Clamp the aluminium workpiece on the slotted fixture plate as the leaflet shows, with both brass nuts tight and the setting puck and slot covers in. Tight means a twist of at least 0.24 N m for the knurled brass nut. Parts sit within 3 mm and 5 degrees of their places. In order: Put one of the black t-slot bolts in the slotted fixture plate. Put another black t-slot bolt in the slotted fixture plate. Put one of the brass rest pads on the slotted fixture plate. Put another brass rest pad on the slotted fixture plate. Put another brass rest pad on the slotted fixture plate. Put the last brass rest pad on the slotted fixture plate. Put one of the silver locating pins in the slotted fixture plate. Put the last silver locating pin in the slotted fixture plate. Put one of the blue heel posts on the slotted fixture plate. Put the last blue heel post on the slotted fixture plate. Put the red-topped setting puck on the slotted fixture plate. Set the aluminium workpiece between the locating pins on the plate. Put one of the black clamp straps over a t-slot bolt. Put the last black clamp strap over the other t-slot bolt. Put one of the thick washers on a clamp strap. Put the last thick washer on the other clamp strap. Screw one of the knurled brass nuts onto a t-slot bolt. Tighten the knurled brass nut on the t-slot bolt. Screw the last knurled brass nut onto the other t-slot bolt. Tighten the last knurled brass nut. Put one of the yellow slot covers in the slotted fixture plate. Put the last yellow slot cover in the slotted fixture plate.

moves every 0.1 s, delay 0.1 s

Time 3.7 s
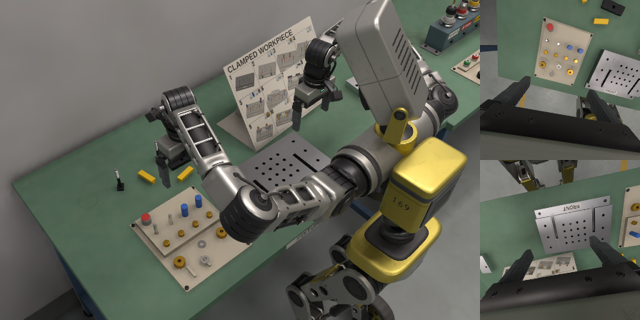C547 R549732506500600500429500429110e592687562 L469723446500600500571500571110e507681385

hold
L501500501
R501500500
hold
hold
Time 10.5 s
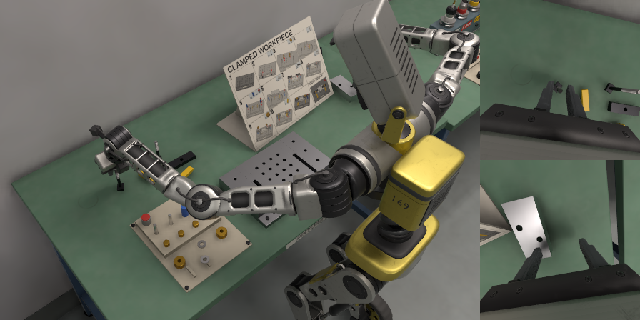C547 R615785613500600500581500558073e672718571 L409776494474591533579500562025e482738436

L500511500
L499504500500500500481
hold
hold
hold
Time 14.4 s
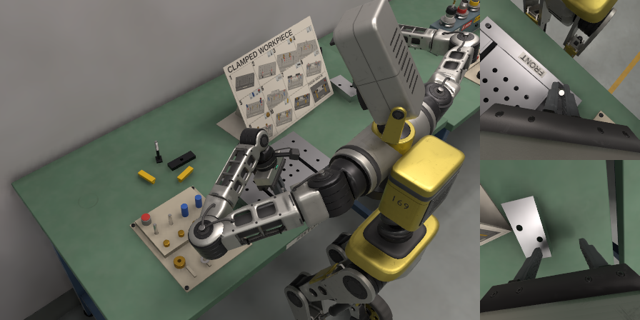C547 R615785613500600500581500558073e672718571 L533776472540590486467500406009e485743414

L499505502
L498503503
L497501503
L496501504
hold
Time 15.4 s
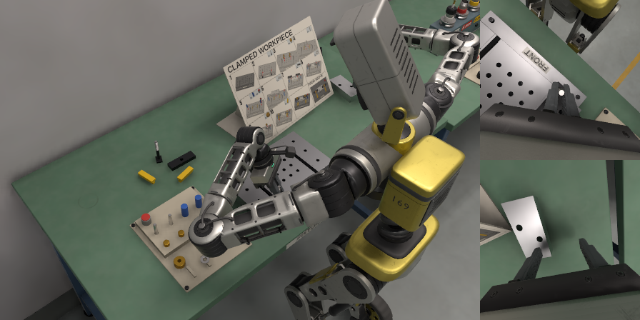C547 R615785613500600500581500558073e672718571 L530778476540590486467500406009e484744416

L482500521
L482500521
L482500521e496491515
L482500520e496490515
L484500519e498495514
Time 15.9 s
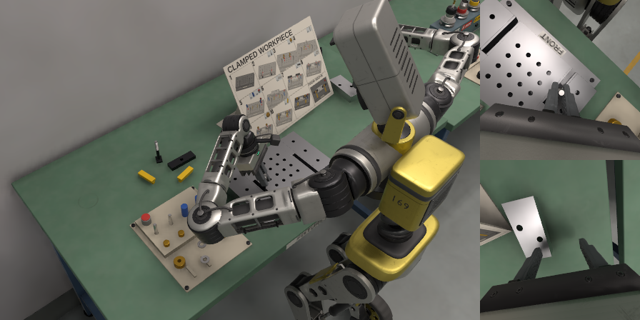C547 R615785613500600500581500558073e672718571 L520778487540590486467500406009e483743425

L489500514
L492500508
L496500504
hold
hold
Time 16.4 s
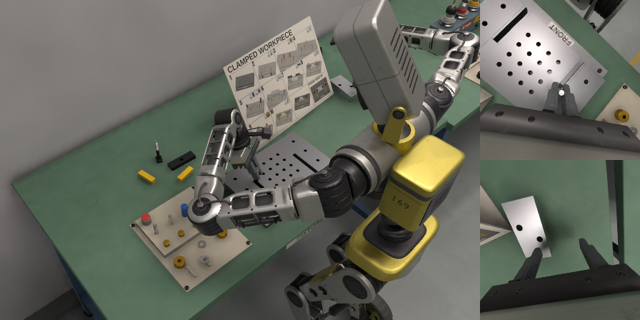C547 R615785613500600500581500558073e672718571 L516778492541590485467500406009e483742430

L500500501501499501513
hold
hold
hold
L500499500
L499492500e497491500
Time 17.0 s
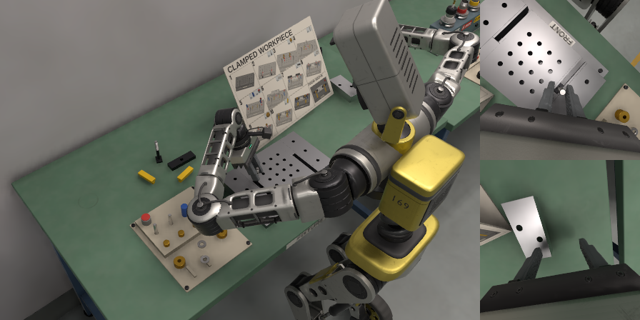C547 R615785613500600500581500558073e672718571 L516778492540591486468500405022e483742430

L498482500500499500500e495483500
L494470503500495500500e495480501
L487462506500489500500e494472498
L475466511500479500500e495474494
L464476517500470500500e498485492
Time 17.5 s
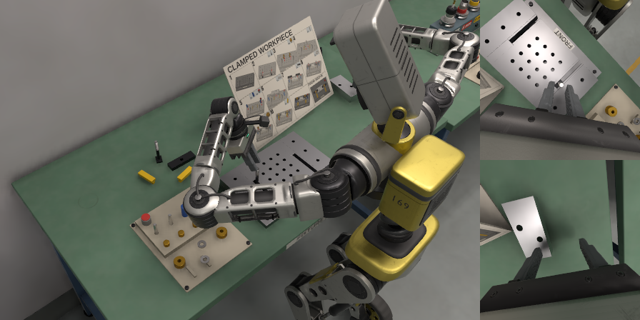C547 R615785613500600500581500558073e672718571 L512765494541591490476500403022e480732430

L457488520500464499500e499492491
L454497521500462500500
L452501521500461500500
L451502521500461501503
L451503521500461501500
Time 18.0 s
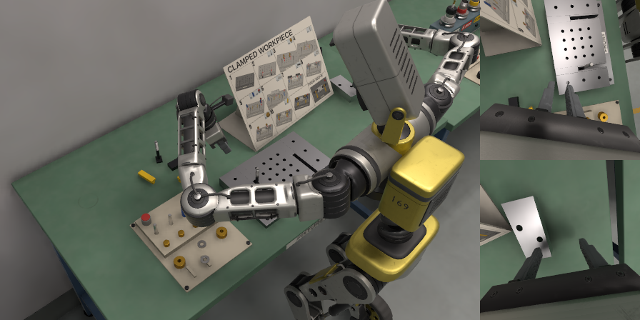C547 R615785613500600500581500558073e672718571 L489759504539590517541500409022e479727426

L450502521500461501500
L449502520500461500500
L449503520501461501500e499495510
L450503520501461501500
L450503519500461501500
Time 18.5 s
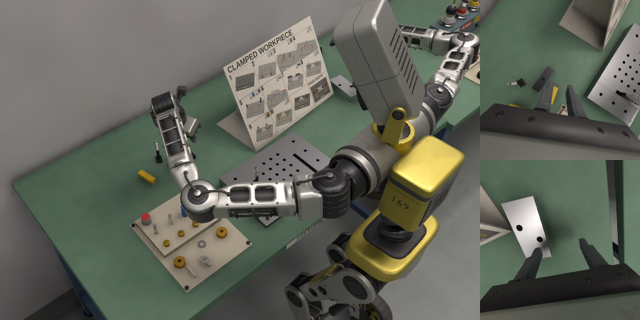C547 R614785613500600500581500558073e672718571 L458760516514591540595500468025e479726430

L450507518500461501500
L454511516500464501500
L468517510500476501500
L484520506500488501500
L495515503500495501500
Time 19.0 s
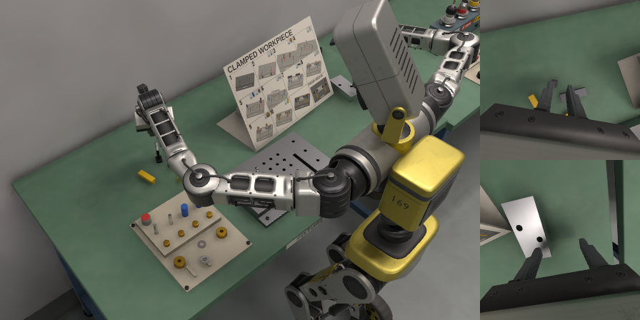C547 R615785613500600500581500558073e672718571 L437765523490591541597499525025e480726440

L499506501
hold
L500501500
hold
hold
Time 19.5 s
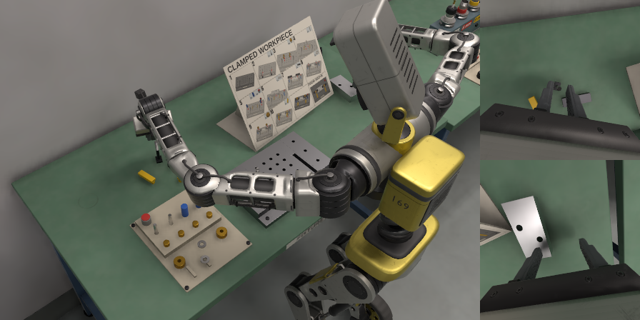C547 R615785613500600500581500558073e672718571 L435769524487590541596500529025e480727441

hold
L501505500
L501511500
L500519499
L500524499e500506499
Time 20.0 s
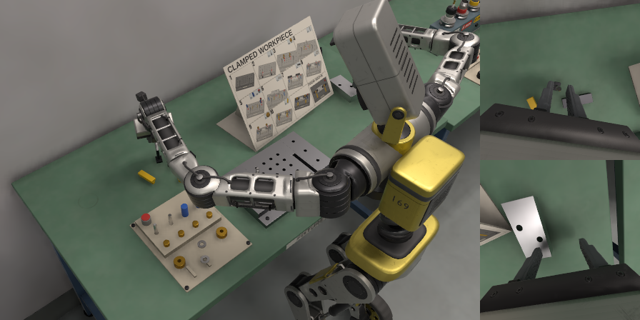C547 R615785613500600500581500558073e672718571 L435772524487590541596500529025e480728441

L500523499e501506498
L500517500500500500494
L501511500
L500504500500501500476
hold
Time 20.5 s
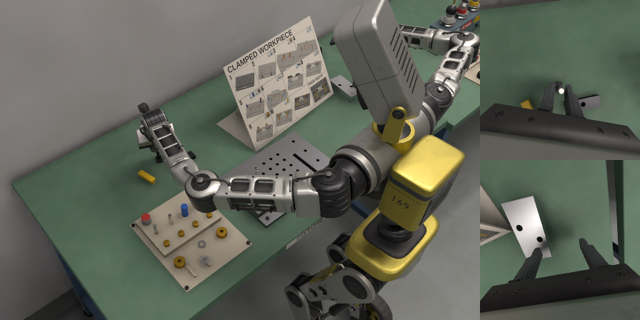C547 R615785613500600500581500558073e672718571 L436781524488591540596500529009e481732440

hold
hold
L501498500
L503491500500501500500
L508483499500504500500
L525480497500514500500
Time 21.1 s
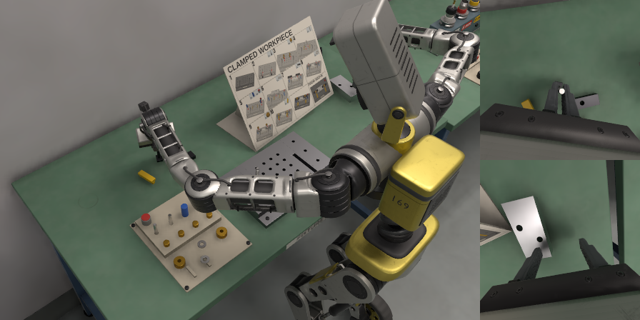C547 R614785613500600500581500558073e672718571 L437779523489591541596500527009e481732440

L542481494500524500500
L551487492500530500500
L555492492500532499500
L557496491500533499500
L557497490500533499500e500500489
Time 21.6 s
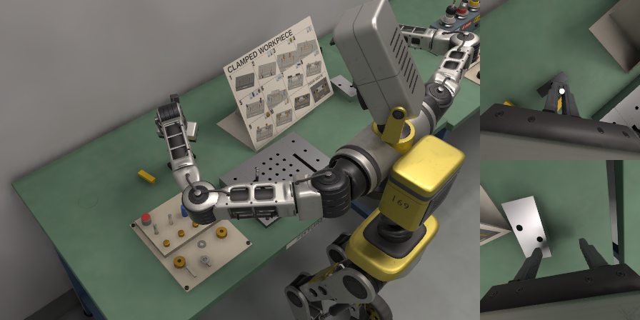C547 R615785613500600500581500558073e672718571 L461771520509591541598500478009e480731430

L557496490500533499500e500499493
L556496490500533500500e500500499
L556497490499533500500
L556497489499533499500
L555496489500533499500
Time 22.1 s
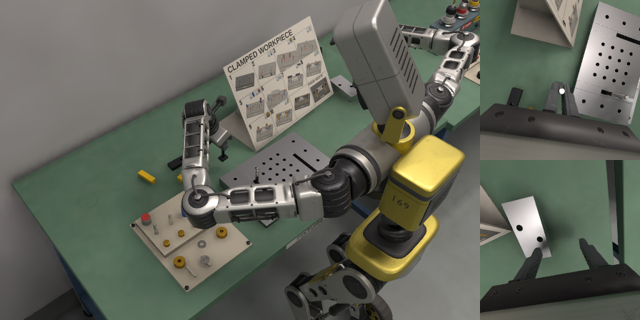C547 R615785613500600500581500558073e672718571 L492770515531591528567500425009e480731428

L555496489500533500500
L555496489500533500500
L553496488500532499500e502500523
L552496488499532499500e503500527
L552496488500532500500e505501531
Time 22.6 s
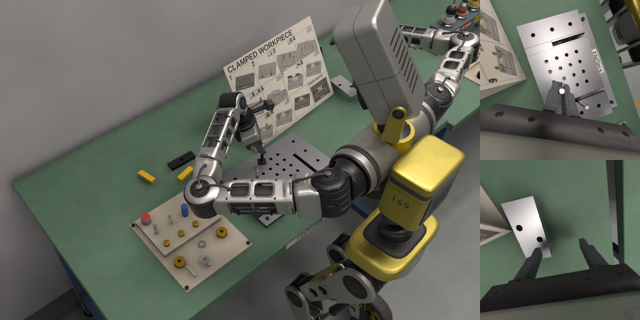C547 R615785613500600500581500558073e672718571 L522768508542591505510500401009e481732436

L552496488500532500500e507501534
L552496488500532500500e510501538
L551497489500532500500e515501543
L550499489500532500500e519501545
L547507489499531499500
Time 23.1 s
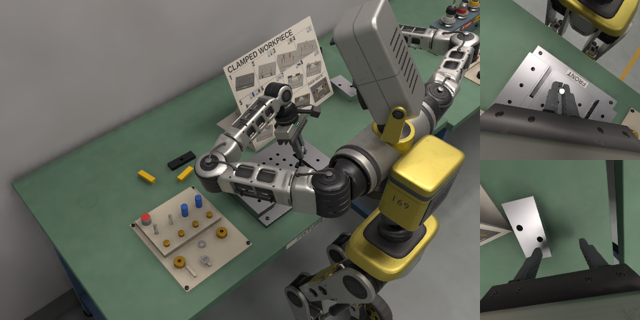C547 R614785613500600500581500558073e672718571 L551766502536591479450500413009e486733457

L542515491499527499500
L526522495500516500500
L509525499501505500500
L500517500
L499506500
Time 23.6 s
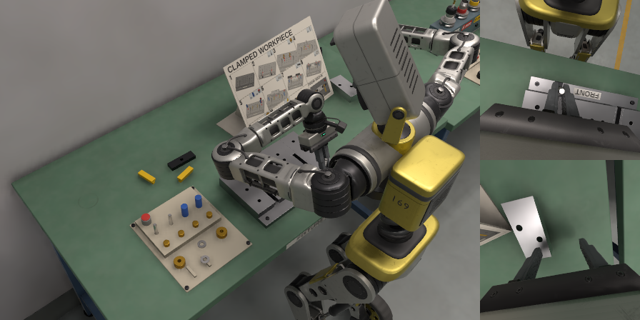C547 R615785613500600500581500558073e672718571 L566776499528591468424500434009e495738472

L500501500
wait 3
L500500500
hold
hold
L499501501
L498502502
L497503503
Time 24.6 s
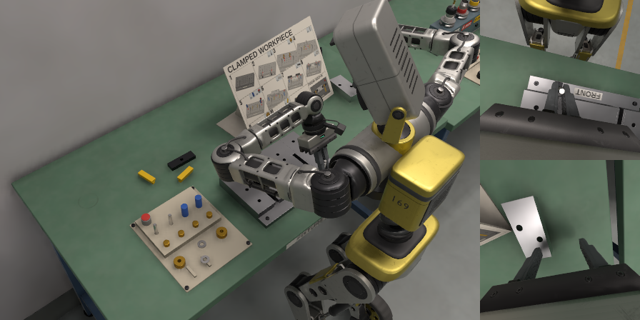C547 R615785613500600500581500558073e672718571 L565777499528591469425500434009e495739471

L497503503
L497502503
L496501504
L496501505
L497501504
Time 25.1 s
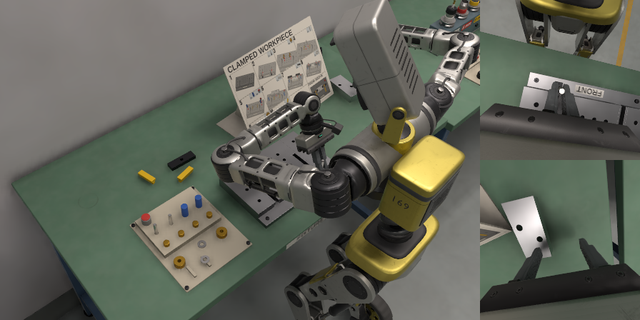C547 R615785613500600500581500558073e672718571 L564778501528591468425500434009e495740471

hold
hold
L494500507
L488500514
L484500518
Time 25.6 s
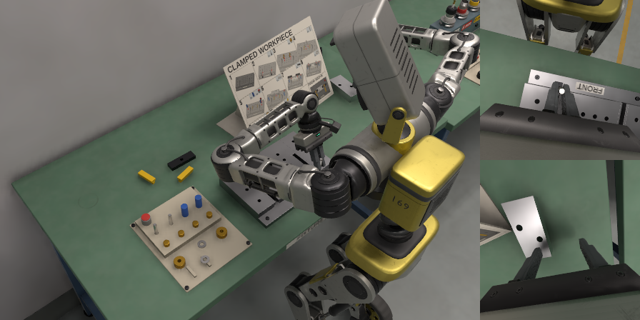C547 R615785613500600500581500558073e672718571 L562778503528591468425500434009e495739471

L482500520
L482500522
L482500522e502491506
L482500520e501485507
L484500518e500483506
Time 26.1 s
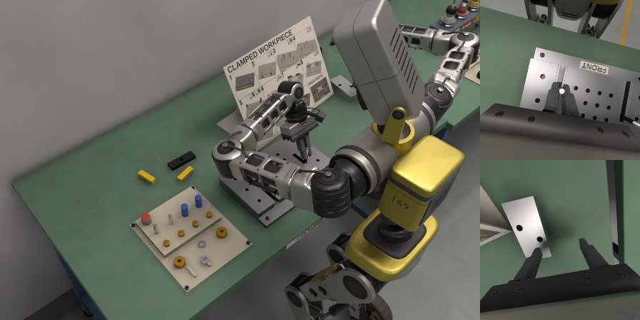C547 R614785613500600500581500558073e672718571 L552778514528591468425500434009e496737473

L488500514
L492500509
hold
hold
L499500501
